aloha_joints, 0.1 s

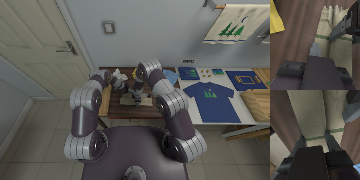R joints -25 58 15 94 -1 14 -62, 419 -20 798, 0 0 -100, 100 -2 0, 67. L joints -2 61 40 50 61 47 -140, 511 30 799, 0 -64 -77, -100 1 -1, 0. Torso joints 754. Base. Head 0 57. Camera 12 1 1616, 54 0 -84, 0 -100 0
[-0.036, 1.056, 0.703, 0.875, 1.072, 0.818, -2.436, 0.00, -0.442, 1.008, 0.255, 1.635, -0.018, 0.244, -1.088, 0.71, 0.754, 0.000, 0.000, 0.000, 0.002, 1.001]

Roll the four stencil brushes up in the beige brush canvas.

[-0.037, 1.061, 0.702, 0.872, 1.072, 0.817, -2.435, 0.00, -0.444, 1.006, 0.261, 1.642, -0.019, 0.234, -1.084, 0.67, 0.753, 0.000, 0.000, 0.000, 0.003, 1.001]
